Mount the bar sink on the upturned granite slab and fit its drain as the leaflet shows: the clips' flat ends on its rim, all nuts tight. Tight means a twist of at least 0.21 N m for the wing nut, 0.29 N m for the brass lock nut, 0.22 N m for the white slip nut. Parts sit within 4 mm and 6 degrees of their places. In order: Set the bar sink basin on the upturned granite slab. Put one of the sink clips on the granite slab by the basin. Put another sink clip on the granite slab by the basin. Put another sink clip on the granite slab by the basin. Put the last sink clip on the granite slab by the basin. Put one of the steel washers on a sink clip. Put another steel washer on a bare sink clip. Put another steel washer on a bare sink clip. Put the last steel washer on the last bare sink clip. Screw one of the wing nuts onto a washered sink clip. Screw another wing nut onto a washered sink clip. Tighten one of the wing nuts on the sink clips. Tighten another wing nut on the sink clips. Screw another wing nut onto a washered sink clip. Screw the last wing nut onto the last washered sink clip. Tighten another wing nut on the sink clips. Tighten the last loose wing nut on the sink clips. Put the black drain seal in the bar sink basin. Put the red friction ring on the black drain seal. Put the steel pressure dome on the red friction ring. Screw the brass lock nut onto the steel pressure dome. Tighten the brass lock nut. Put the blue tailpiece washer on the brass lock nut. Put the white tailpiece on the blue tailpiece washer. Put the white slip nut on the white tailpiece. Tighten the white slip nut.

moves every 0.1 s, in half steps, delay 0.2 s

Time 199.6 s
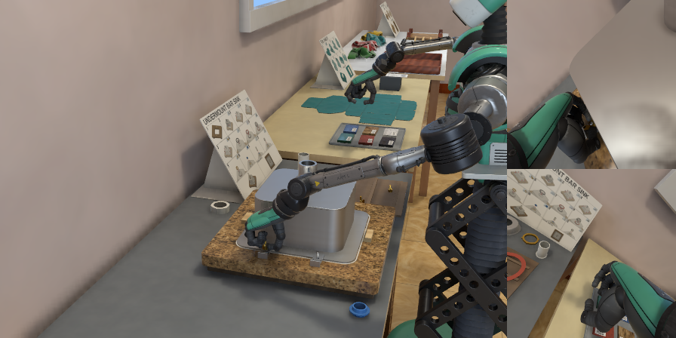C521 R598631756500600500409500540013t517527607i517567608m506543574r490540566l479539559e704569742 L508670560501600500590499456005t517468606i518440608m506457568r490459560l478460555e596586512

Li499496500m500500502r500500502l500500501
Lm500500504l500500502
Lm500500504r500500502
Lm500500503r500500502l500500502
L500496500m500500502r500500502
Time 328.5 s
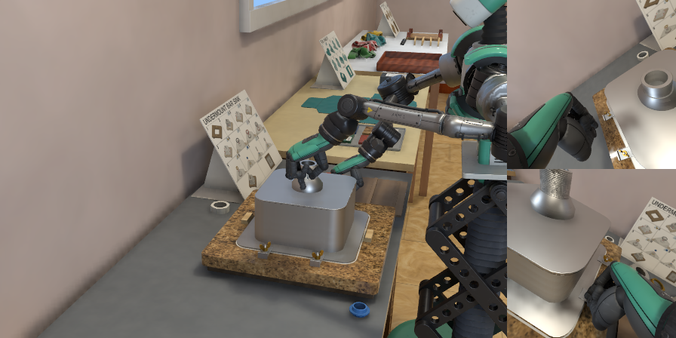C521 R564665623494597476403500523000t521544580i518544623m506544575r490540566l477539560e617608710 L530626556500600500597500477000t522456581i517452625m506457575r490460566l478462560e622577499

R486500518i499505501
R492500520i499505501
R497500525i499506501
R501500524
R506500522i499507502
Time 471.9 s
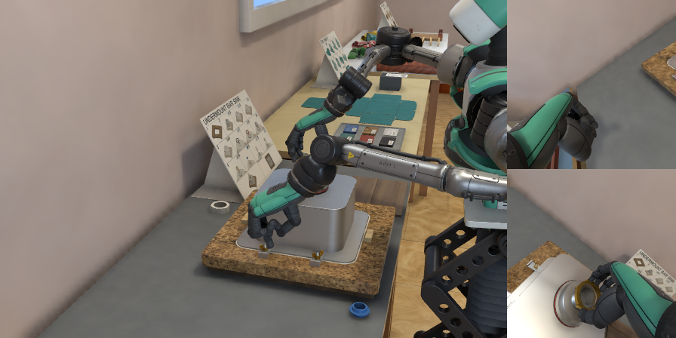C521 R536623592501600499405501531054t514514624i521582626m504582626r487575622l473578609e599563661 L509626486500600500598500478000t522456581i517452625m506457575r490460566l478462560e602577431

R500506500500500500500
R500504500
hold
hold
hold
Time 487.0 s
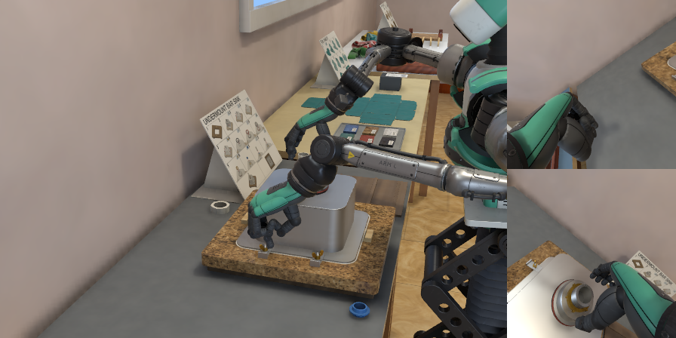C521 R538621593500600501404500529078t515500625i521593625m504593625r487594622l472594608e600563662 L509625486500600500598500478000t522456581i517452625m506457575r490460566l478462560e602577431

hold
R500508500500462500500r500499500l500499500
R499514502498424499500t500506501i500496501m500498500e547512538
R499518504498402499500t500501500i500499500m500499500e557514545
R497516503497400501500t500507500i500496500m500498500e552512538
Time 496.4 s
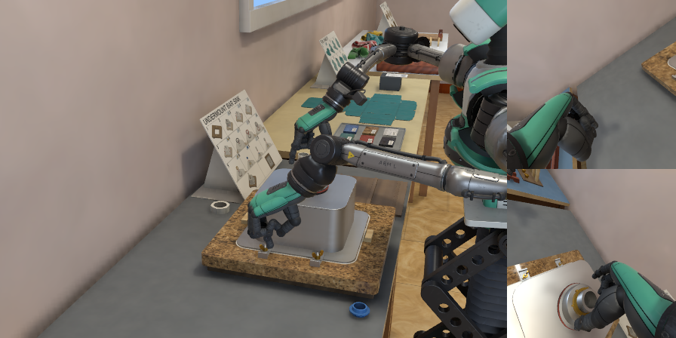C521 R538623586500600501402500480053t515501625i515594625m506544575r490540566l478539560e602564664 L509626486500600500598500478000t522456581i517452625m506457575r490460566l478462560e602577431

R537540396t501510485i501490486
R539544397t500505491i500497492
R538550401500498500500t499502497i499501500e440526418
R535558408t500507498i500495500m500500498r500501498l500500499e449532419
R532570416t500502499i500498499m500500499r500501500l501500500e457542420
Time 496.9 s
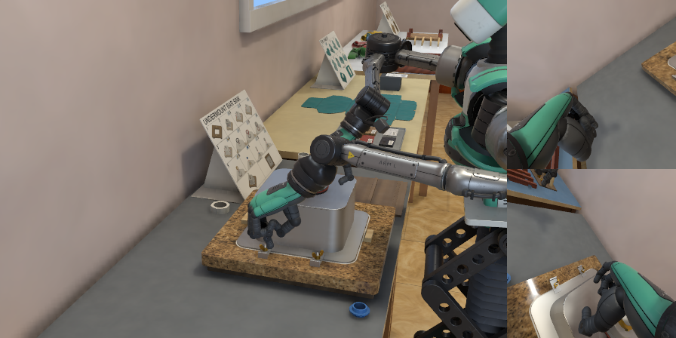C521 R547633560500600501402500479031t516515608i516578608m506543575r490540566l479539560e587568646 L509626486500600500598500478000t522456581i517452625m506457575r490460566l478462560e602576431

R529576421t501505499i501494498r500500499l500500499e466550419
R529584423t500499499i500501499m500500501r500500501l500500501e472554420
R528584425e479558418
R528586425e490576423
R528586425498498499500t500499500e507604434
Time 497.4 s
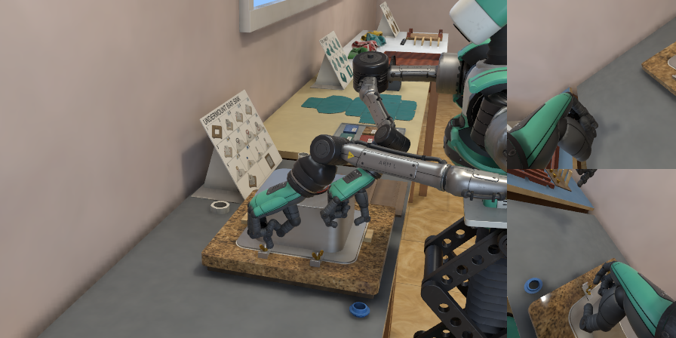C521 R555651540501600501402501478025t516519607i516575608m506543574r490540566l478539560e578580626 L509626486500600500598500478000t522456581i517452625m506457575r490460566l478462560e602577431

R528582431e522618444
R525576443e534612453
R517564457e536592463
R512548470e534570475
R506530485e524546488
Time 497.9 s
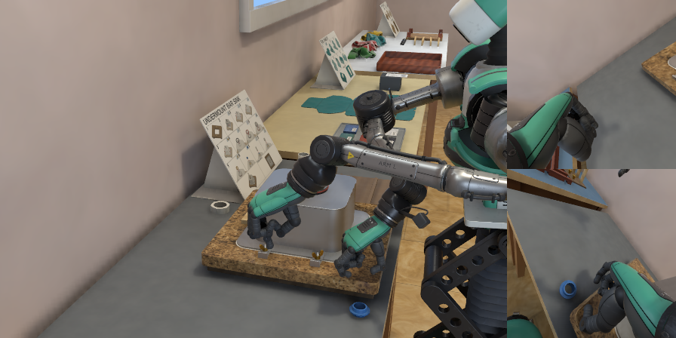C521 R562671523501600500403501478027t516518607i516576608m506544574r490540566l478539560e583605611 L509626486500600500598500478000t522456581i517452625m506457575r490460566l478462560e602577431

R501514496
hold
R499500502
hold
R498498499
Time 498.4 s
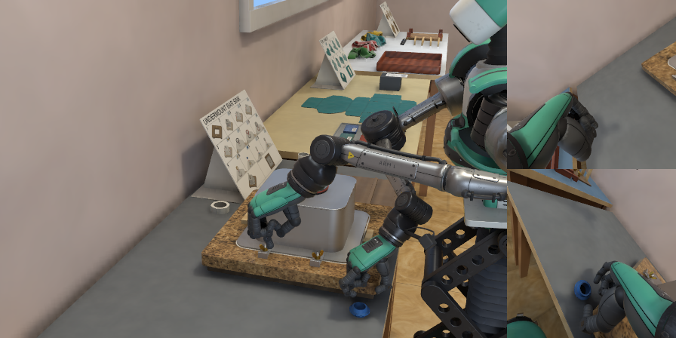C521 R563677520501600500403501478027t516518607i516576608m506544574r490540566l478539560e586611610 L509626486500600500598500478000t522456581i517452625m506457575r490460566l478462560e602577431

R491496496e503506497
R483494493499502502500e507510494
R481494493499504502500e507514492
R485496494e507512492
R491498496e506510496
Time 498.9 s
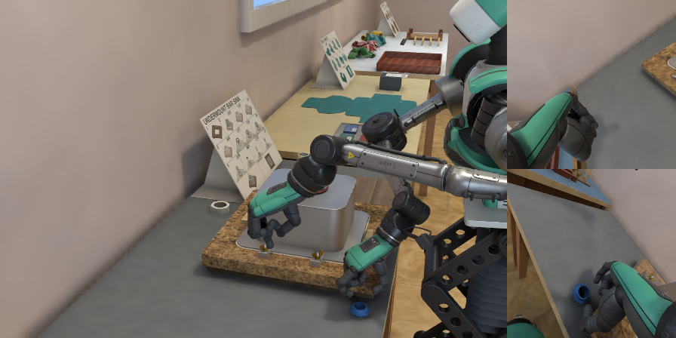C521 R560676518500600500402500479027t516518607i516576608m506544574r490540566l478539560e587613609 L509626486500600500598500478000t522456581i517452625m506457574r490460566l478462560e602577431

hold
hold
hold
R502514501e512518498
R504528500e523534496
R504538500e532542496
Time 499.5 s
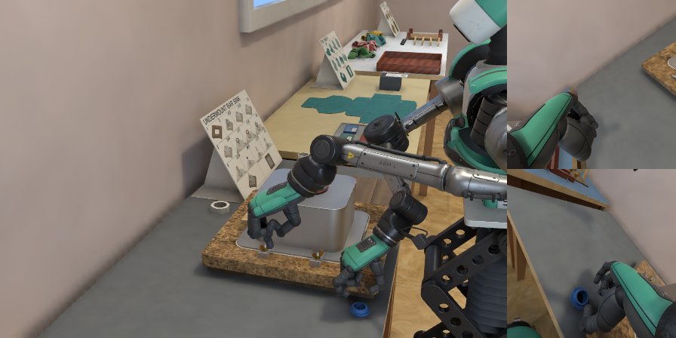C521 R559676518500600500402500479027t516518607i516576608m506544574r490540566l478539560e588615609 L509626486500600500598500478000t522456581i517452625m506457575r490460566l478462560e602577431

R502534501e532538496
R500528500e527532498
R500518500e519522497
R500510500e510512497
hold
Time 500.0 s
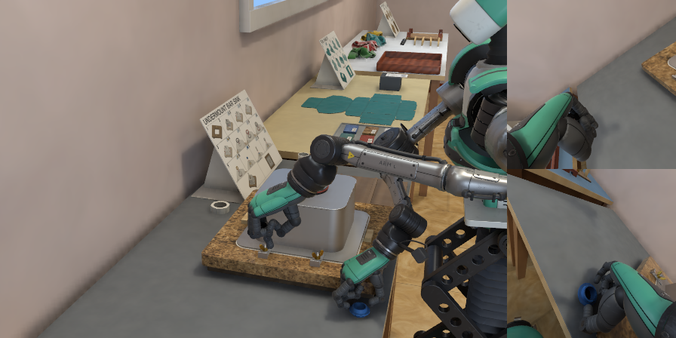C521 R560684518500600500402500479027t516518607i516576608m506544574r490540566l478539560e595624608 L509626486500600500598500478000t522456581i517452625m506457575r490460566l478462560e602577431

hold
Rt500503500i500497500
Rt501509500i501492500
Rt502512500i502488500
Ri500498500
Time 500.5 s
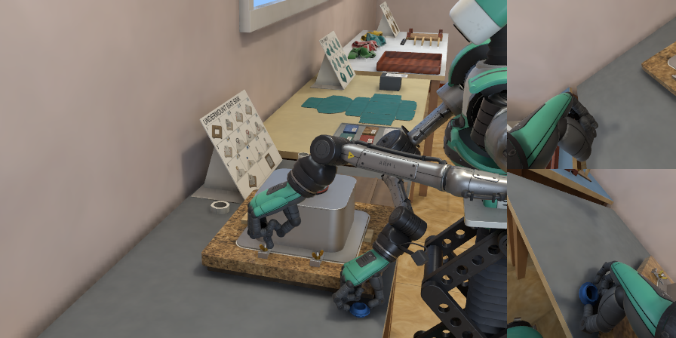C521 R559684518500600500402500479022t516521607i516573608m506544574r490540566l478539560e596624608 L509626486500600500598500478000t522456581i517452625m506457575r490460566l478462560e602577431

Rt500497499i500499498r500500499l501500499
Rt500499498i501496497m500500497r500500497l501500497
Rt499500498i501493497
R500496500t500503499m500500497r500500497l501500497e504506500
R500492500t500506499i501494499m500500497r500500497l501500497e509510499
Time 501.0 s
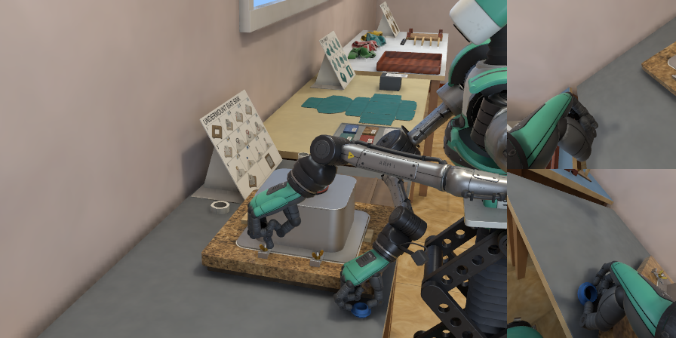C521 R559684518500600500402500479020t517522606i517570607m506544572r490540564l479539558e596624608 L509626486500600500598500478000t522456581i517452625m506457575r490460566l478462560e602577431

R502486501t500506498i501493498m500500497r500500497e511512500
R502482501m500500497r500500497l500500498e511510500
R500474500m500500497r500500497l500500498e513512499
R500468500e516514498
R500468500m500500497r500501498l500501498e514514497
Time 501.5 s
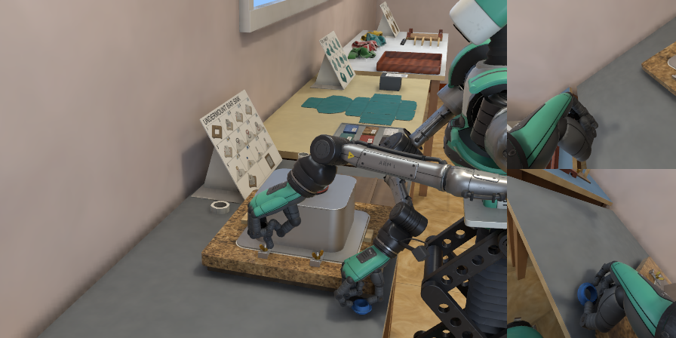C521 R560681518500600500402500479019t517523606i517570608m506544567r490540560l479539554e598627608 L509626486500600500598500478000t522456581i517452625m506457575r490460566l478462560e602577431

R502474501e512510498
R500484500m500500497r500501498e505506498
hold
R500498500m500501498r499501499l500501499
hold
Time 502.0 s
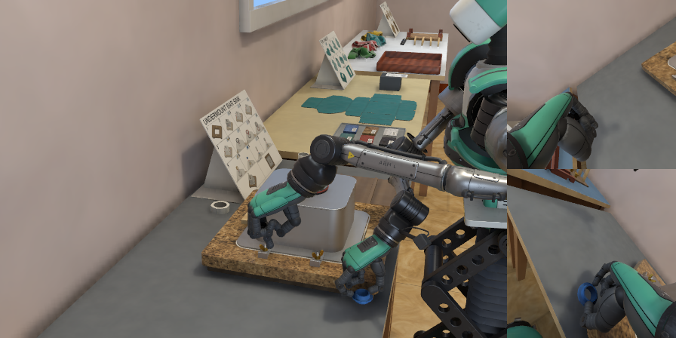C521 R559675518500600500402500479019t517523606i517570608m506544563r491541557l479540552e601629608 L509626486500600500598500478000t522456581i517452625m506457575r490460566l478462560e602577431

hold
R498480510r500502499l500501499
R494460521500502500500
R488436536
R486424546501504498500
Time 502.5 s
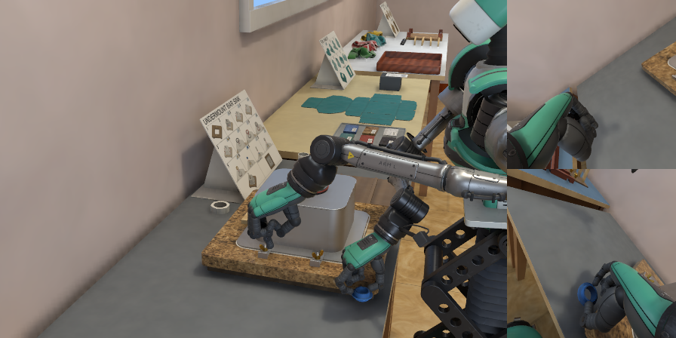C521 R559672520500600500402500480020t517523606i517570608m506545562r490543556l478542551e600628610 L509626486500600500598500478000t522456581i517452625m506457575r490460566l478462560e602577431

R483414558
R480414565500504500500e483474547
R479412569502504501500
R479412569502506501500
R479414569
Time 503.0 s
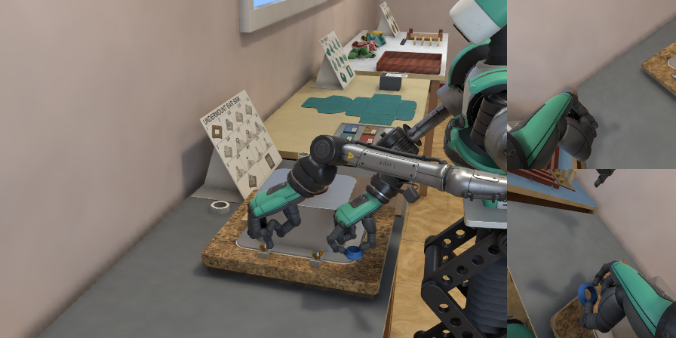C521 R554651534499600500401499483020t517523606i517570608m506545562r490543556l478542550e596623620 L509625486500600500598500478000t522456581i517452625m506457575r490460566l478462560e602577431

R478414571501504498500
R476418575501504498500e488466547
R477422579501506498500e482448560
R475430585500506500500e489448565
R473436588500506500500e502460564
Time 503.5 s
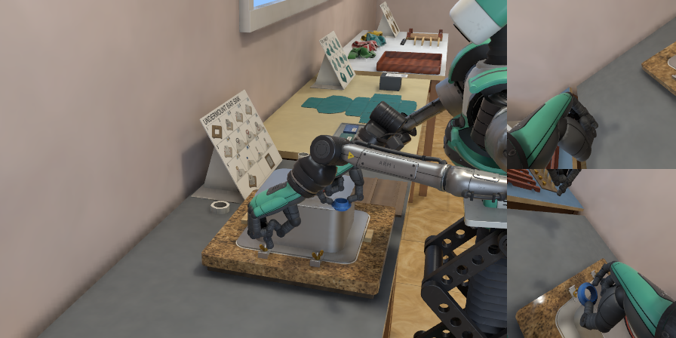C521 R549631552500600500401500487020t517523606i517570608m506545562r490543556l478542550e594615632 L509626486500600500598500478000t522456581i517452625m506457575r490460566l478462560e602577431

R472442592500506500500
R472442592500506500500
R472450592501506498500
R473460588501506498500
R473478582502506501500
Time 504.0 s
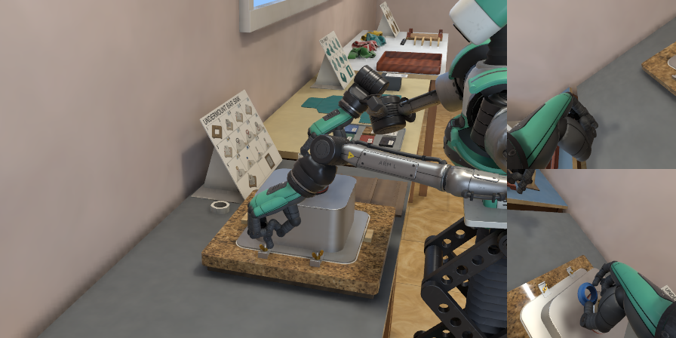C521 R542616575500600499400500492020t517523606i517570608m506545562r490543556l478542550e596607647 L509626486500600500598500478000t522456581i517452625m506457575r490460566l478462560e602577431

R477500573502506501500
R481520559
R486532546498502499500
R490536530494502498500
R494530521492502499500
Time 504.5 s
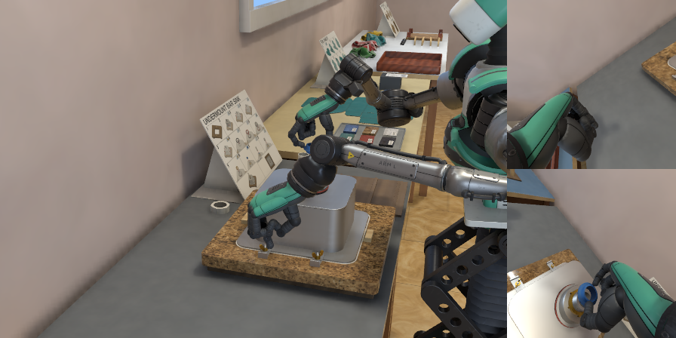C521 R536617592500600500400500496020t517523606i517570608m506545562r490543556l478542550e604607656 L509626486500600500598500478000t522456581i517452625m506457575r490460566l478462560e602577431

R497518512494502500500
hold
hold
hold
R498502499502500501500
R498506499506500502500
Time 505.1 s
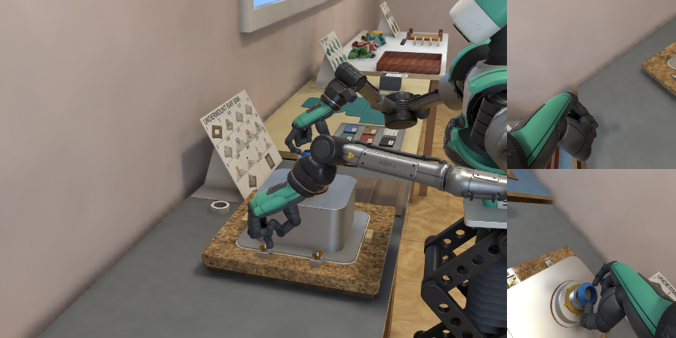C521 R536621594501600496400501497020t517523606i517570608m506545562r490543556l478542550e608609658 L509626486500600500598500478000t522456581i517452625m506457575r490460566l478462560e602577431

R498508499
R501508498
hold
R500502500
hold
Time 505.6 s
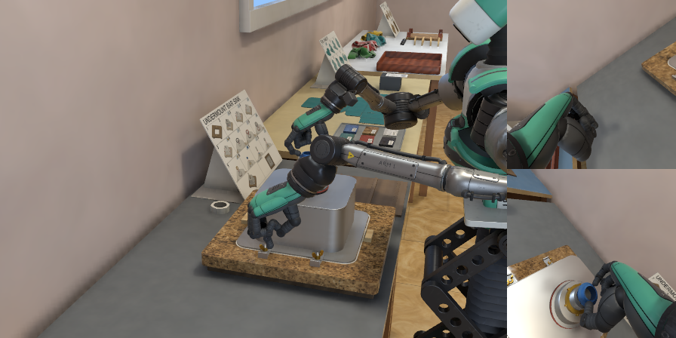C521 R535623594500600498400500497020t517523606i517570608m506545562r490543556l478542550e608610657 L509626486500600500598500478000t522456581i517452625m506457575r490460566l478462560e602577431

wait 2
R502502501
R502506501
R502508501
R500508500
R500508500
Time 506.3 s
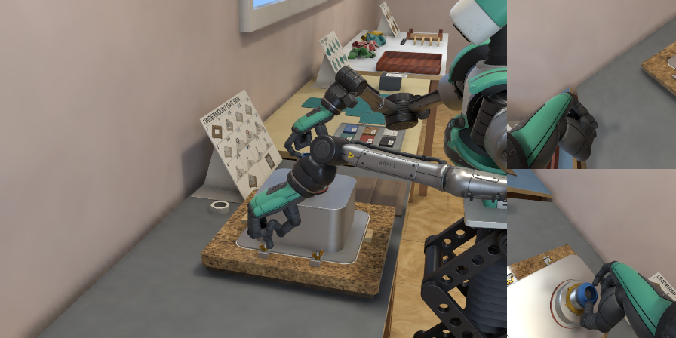C521 R535624594500600498400500497020t517523606i517570608m506545562r490543556l478542550e609610658 L509626486500600500598500478000t522456581i517452625m506457575r490460566l478462560e602577431

R500508500
hold
hold
hold
hold
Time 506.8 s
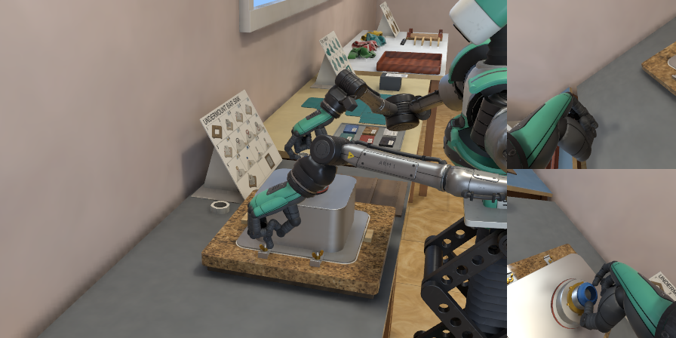C521 R535626594500600498400500497020t517523606i517570608m506545562r490543556l478542550e609610658 L509626486500600500598500478000t522456581i517452625m506457575r490460566l478462560e602577431

R500502500
R500504500
R500506500t500504499i501494498
Rt500501500i500498500
Rt500499500i500501500
Rt500498500i500502500
Rt500497500i500503500
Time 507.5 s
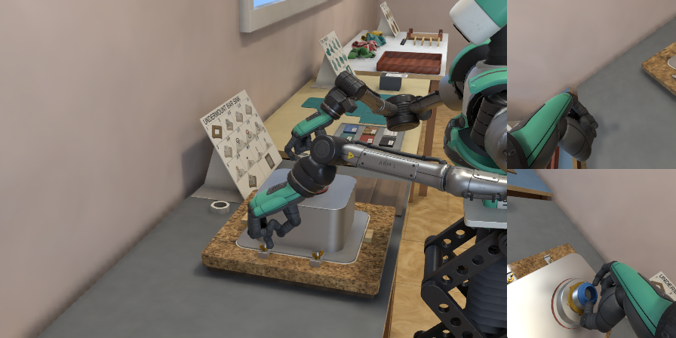C521 R535626594500600498400500497020t516523607i517570608m506545562r490543556l478542550e609611658 L509626486500600500598500478000t522456581i517452625m506457575r490460566l478462560e602577431

Rt499496500i499504500m500500502r500499501l500499501
Rt499496500i499505500m500499506r500499502l501497503
Rt500498500m500499508r500498506l500499504
Rm500499507r500499504l501498504
Rm500500505r500499507l501499505
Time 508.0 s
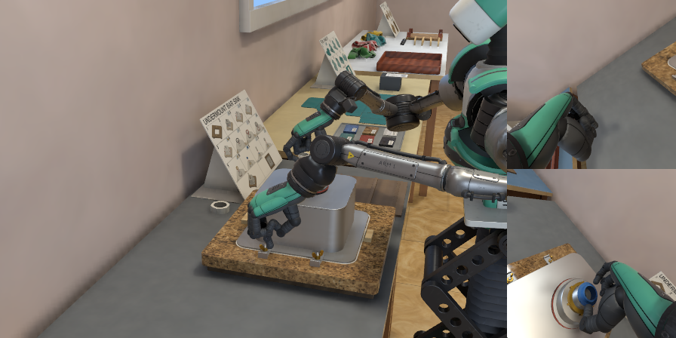C521 R535626594500600498400500497027t516517607i516576608m506544568r490542558l478540553e609611658 L509626486500600500598500478000t522456581i517452625m506457575r490460566l478462560e602577431

Rm500500504r500499505
R502496501r500499503l500501503
R502492501r500500502l500500502
R500486500r500500501
R501482498
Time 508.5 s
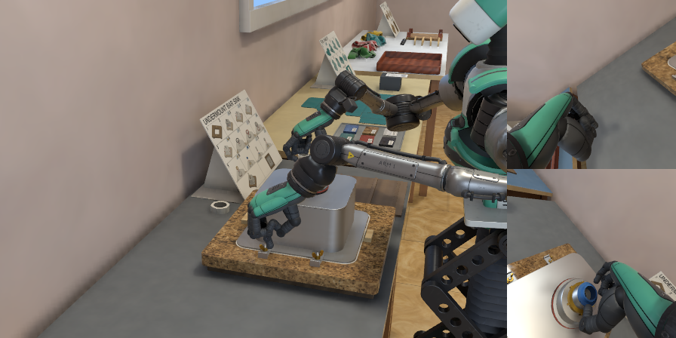C521 R535626594500600498400500497028t516518607i516577608m506543574r490540565l479539559e609611658 L509626486500600500598500478000t522456581i517452625m506457575r490460566l478462560e602577431

R501474498
R500468500
R500462500e485480500
R500464500
R500478500
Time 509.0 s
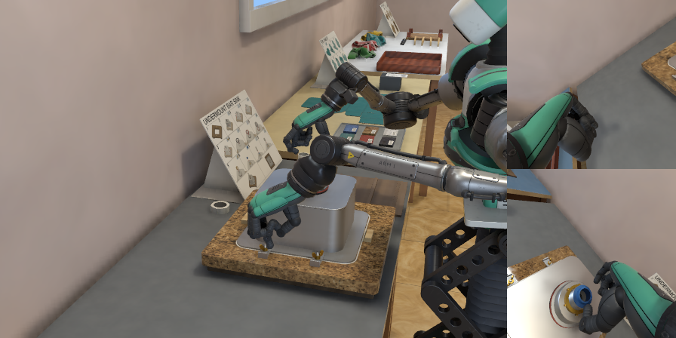C521 R535619594500600498400500497028t516518607i516577608m506543574r490540566l479539559e607608657 L509626486500600500598500478000t522456581i517452625m506457575r490460566l478462560e602577431

R500492500
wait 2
Rt500499501i500501502m500500501
Rt501495508i500507510m500501512r500499505l500500501
Rt502486516i502518516m498514535r499501525l501498514
Rt499477515i503522513m498537546r496527550l499510538
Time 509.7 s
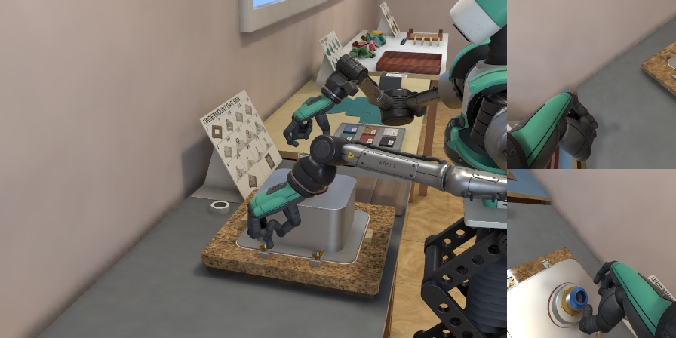C521 R535616594500600498400500497029t516517607i516578610m506543575r490540566l479539560e605606657 L509626486500600500598500478000t522456581i517452625m506457575r490460566l478462560e602577431

Rt499477507i505516505m498557535r497558548l495542546
Rt500486501i504506501m500542515r499558527l492565526
Rt499493499i502505499m500524501r501534506l492553503
Rm500511499r501515498l499524494
Rr500509498l501508496
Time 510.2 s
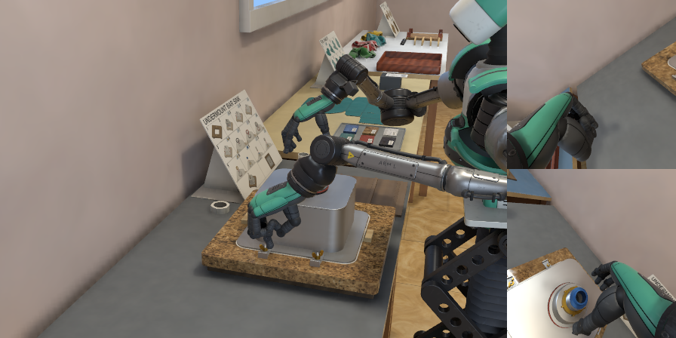C521 R535616594500600498400500497096t517489623i521603625m504597626r487595623l473590609e606606657 L509626486500600500598500478000t522456581i517452625m506457575r490460566l478462560e602577431

hold
R502504512500502500500t499505501i500491501m500491500r500495500l500494503
R504510534500504500500t499511501i500485501m500487500r500488500l500490505
R505518562500508500500t500513501i500486500m500487500r500488500l500490505
R506524587500512500500t500513500i500488500m500488500r500489500l500490503
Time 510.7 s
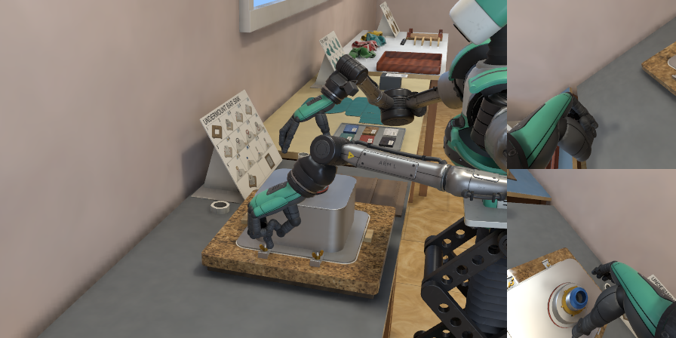C521 R535617596500600498400500498094t515491624i521600625m504600625r488602622l472599605e607607659 L509626486500600500598500478000t522456581i517452625m506457575r490460566l478462560e602577431

R508530603500514500500t500512500i500494500m500489500r500488500l500492502
R509534611502514501500t500505500i500494500m500495500r500495500
R509536616502516501500t500505500m500496500r500495500l500498500
R509534616500516500500i500498500m500499500
R509534616500516500500t500508500i500497500m500498500e573474534
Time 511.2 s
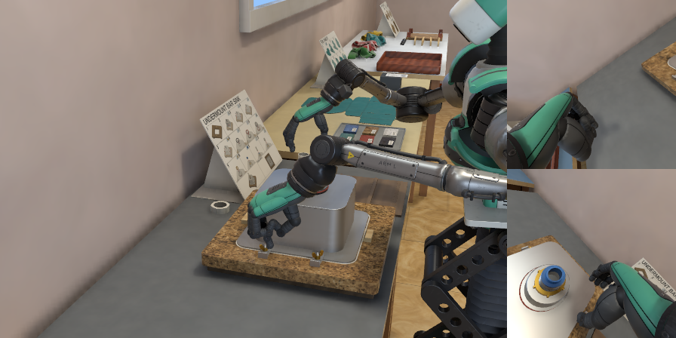C521 R537624619500600499400500508061t515508624i521584625m504584625r488586622l472586610e625606670 L509626486500600500598500478000t522456581i517452625m506457575r490460566l478462560e602577431

R508534615500516500500t500501500i500499500m500500501e570470530
R508536615502516501500t499500500e563470525
R509536618502516501500t500498500
R509536616500516500500m500499499
R509534616500516500500
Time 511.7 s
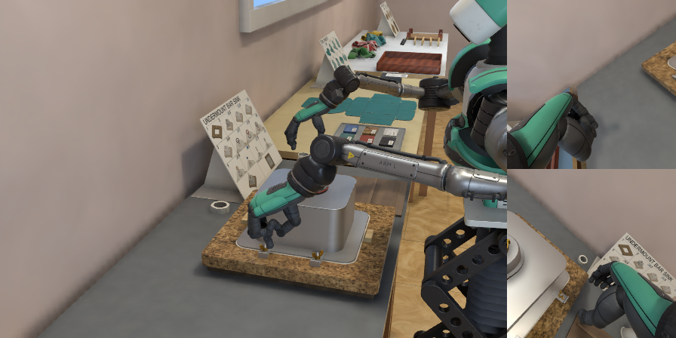C521 R539633648499600499402500522056t515512624i521582625m504583626r488583622l472585609e642599677 L509626486500600500598500478000t522456581i517452625m506457575r490460566l478462560e602577431

R508534615500516500500
R508534615502516501500
R508534615502516501500
R509534616502516501500
R509536616500516500500
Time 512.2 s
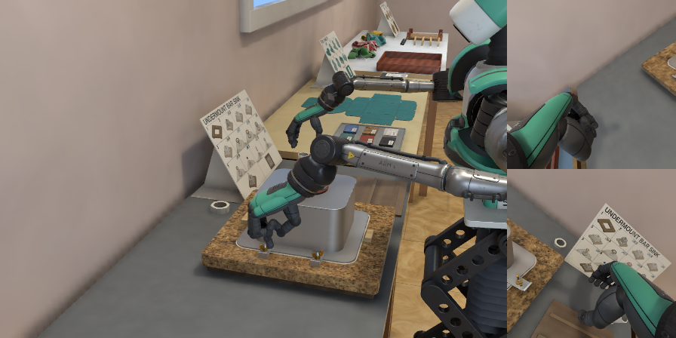C521 R541642677500600499406500535056t515511624i521582625m504582625r488583622l472585609e650595678 L509626486500600500598500478000t522456581i517452625m506457575r490460566l478462560e602577431

R509534616500516500500
R508534615502516501500
R508534615502516501500
R506534608502514501500
R507534595502512501500
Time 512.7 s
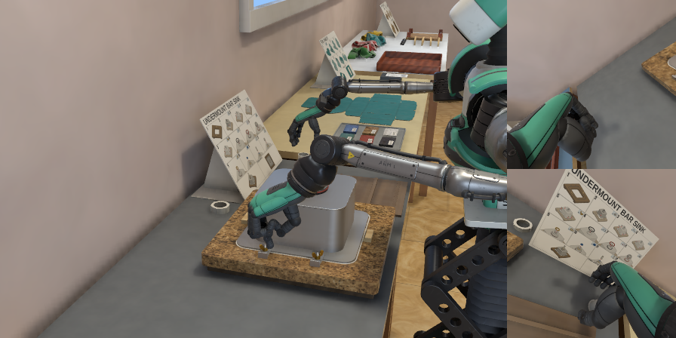C521 R544651706500600499412500547056t515511624i521582625m504582625r488583622l472585609e648598678 L509626486500600500598500478000t522456581i517452625m506457575r490460566l478462560e602577431

R505530573502510501500
R503526551502508501500
R500516528
R499508513
hold
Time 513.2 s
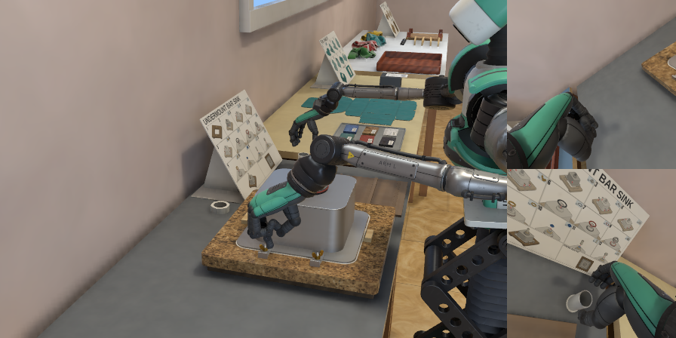C521 R545659725500600499416500555056t515511624i521582625m504582625r488583622l472585609e641601676 L509626486500600500598500478000t522456581i517452625m506457575r490460566l478462560e602577431

hold
hold
hold
R503510499
R503522499
R504528500501502498500
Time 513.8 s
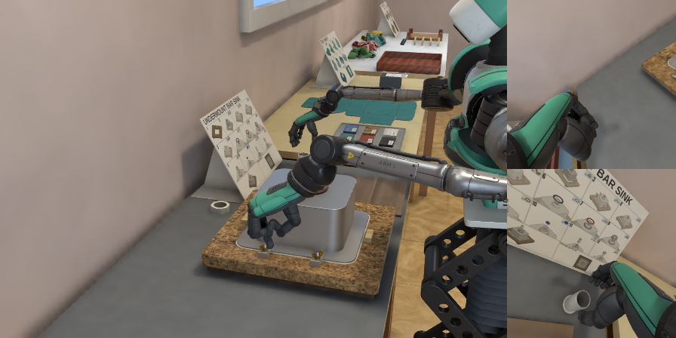C521 R545659726500600500416500555056t515511624i521582625m504582625r488583622l472585609e641602676 L509626486500600500598500478000t522456581i517452625m506457575r490460566l478462560e602577431

R502528501
R502532501
R502538501e491506494
R500538500
R499536502500500500500
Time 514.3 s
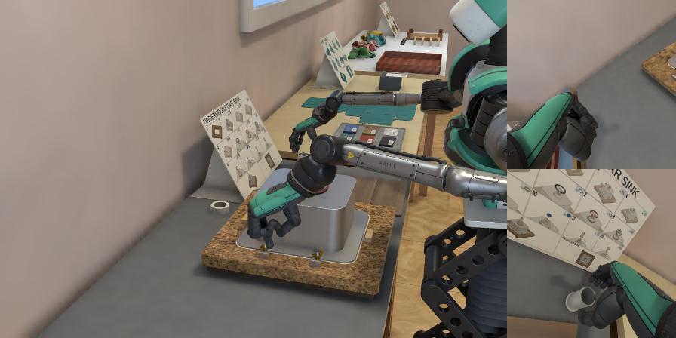C521 R546667726500600500417500555056t515511624i521582625m504582625r488583622l472585609e639604674 L509626486500600500598500478000t522456581i517452625m506457575r490460566l478462560e602577431

R501530498
R501520498
R502508501
hold
hold
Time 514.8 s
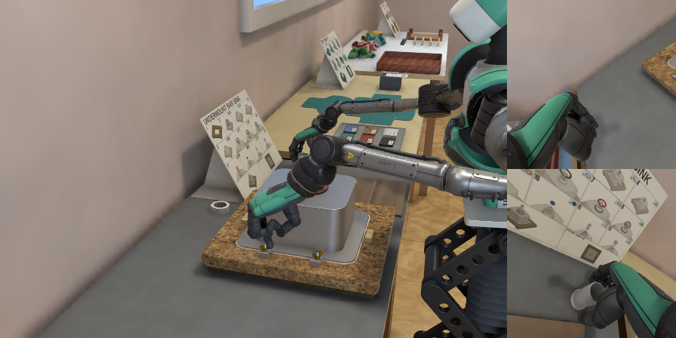C521 R546674726501600500417500555056t515511624i521582625m504582625r488583622l472585609e637606673 L509626486500600500598500478000t522456581i517452625m506457575r490460566l478462560e602576431

Rt500503500i500497500m500498500r500497500l500498500
Rt500508500i500492500m500492500r500492500l500492500
Rt500512500i500488500m500489500r500488500l500489500
Rt500511500i500488500m500489500r500488500l500489500
Rt500499500i501500500m500501500r500494500l500494500
Rt501511498i500495499m500499500r500497500l500496500
